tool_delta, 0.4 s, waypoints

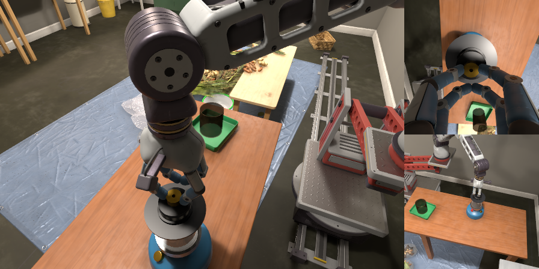R -41 364 242, 0 100 1, -96 0 28, 21, tips 18 -18 147, 18 18 146, -18 6 142, -18 -6 143. Camera 1337, 1 69 72, 100 -1 0

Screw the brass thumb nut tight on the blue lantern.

R507486500500500613486t500515494i500481493m500493497r500507497
